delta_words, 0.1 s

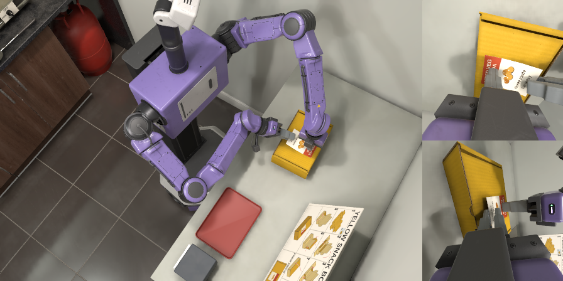R 205 1434 634, 85 51 -11, 47 -84 -28, 12. L 282 1442 593, 4 100 -3, -86 5 51, 0. Base. Camera 1531, -7 91 40, 100 8 0

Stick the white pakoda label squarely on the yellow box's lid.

R right 1 up 1 near 1 tipaway 0 L down 6 tipaway 0 B500500500
